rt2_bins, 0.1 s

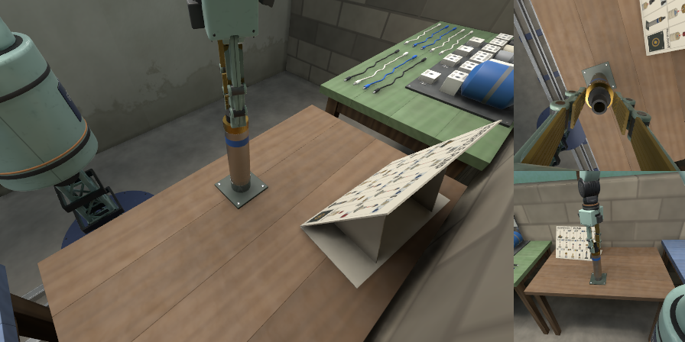R 406 -511 282, 0 0 -100, -45 -89 0, 55. Camera 136 -888 584, 44 50 -74, 75 -67 0

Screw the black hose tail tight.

0 128 128 128 128 128 128 176
